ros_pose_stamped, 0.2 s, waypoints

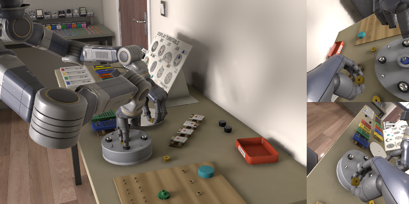R 412 -77 91, 0 0 -100, -7 100 0, 17, tips 15 31 124, 23 63 125, 7 62 125, -10 43 56, -22 42 51. L 524 76 85, 0 0 -100, -64 77 0, 16, tips 14 -31 124, 23 -62 125, 6 -62 125, -11 -43 56, -22 -42 51. Base. Camera 344 -1062 596, 15 92 -36, 99 -17 -2
right_pose: {position: {x: 0.4124, y: -0.0766, z: 0.0907}, orientation: {x: 0.033, y: -0.999, z: 0.001, w: 0.001}}
right_gripper: {position: 0.0166}
right_thumb: {thumb_x: 0.0151, thumb_y: 0.0310, thumb_z: 0.1239}
right_index: {index_x: 0.0232, index_y: 0.0630, index_z: 0.1254}
right_middle: {middle_x: 0.0069, middle_y: 0.0622, middle_z: 0.1252}
right_ring: {ring_x: -0.0099, ring_y: 0.0430, ring_z: 0.0559}
right_little: {little_x: -0.0219, little_y: 0.0422, little_z: 0.0508}
left_pose: {position: {x: 0.5238, y: 0.0761, z: 0.0851}, orientation: {x: 0.341, y: -0.940, z: 0.000, w: 0.002}}
left_gripper: {position: 0.0161}
left_thumb: {thumb_x: 0.0142, thumb_y: -0.0309, thumb_z: 0.1239}
left_index: {index_x: 0.0232, index_y: -0.0620, index_z: 0.1248}
left_middle: {middle_x: 0.0056, middle_y: -0.0620, middle_z: 0.1250}
left_ring: {ring_x: -0.0106, ring_y: -0.0427, ring_z: 0.0559}
left_little: {little_x: -0.0221, little_y: -0.0417, little_z: 0.0510}
base: {forward: 0.0000, left: 0.0000, turn_left: 0.000}

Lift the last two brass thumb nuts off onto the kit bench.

right_pose: {position: {x: 0.4291, y: -0.0928, z: 0.0911}, orientation: {x: -0.045, y: -0.999, z: 0.001, w: 0.001}}
right_gripper: {position: 0.0015}
right_thumb: {thumb_x: 0.0161, thumb_y: 0.0391, thumb_z: 0.1218}
right_index: {index_x: 0.0223, index_y: 0.0562, index_z: 0.1230}
right_middle: {middle_x: 0.0068, middle_y: 0.0602, middle_z: 0.1247}
right_ring: {ring_x: -0.0100, ring_y: 0.0432, ring_z: 0.0559}
right_little: {little_x: -0.0216, little_y: 0.0422, little_z: 0.0507}
left_pose: {position: {x: 0.5357, y: 0.0827, z: 0.0565}, orientation: {x: 0.378, y: -0.926, z: 0.000, w: 0.002}}
left_gripper: {position: 0.0007}
left_thumb: {thumb_x: 0.0161, thumb_y: -0.0432, thumb_z: 0.1207}
left_index: {index_x: 0.0221, index_y: -0.0555, index_z: 0.1227}
left_middle: {middle_x: 0.0057, middle_y: -0.0571, middle_z: 0.1230}
left_ring: {ring_x: -0.0108, ring_y: -0.0429, ring_z: 0.0556}
left_little: {little_x: -0.0217, little_y: -0.0417, little_z: 0.0510}
base: {forward: 0.0000, left: -0.0001, turn_left: 0.000}
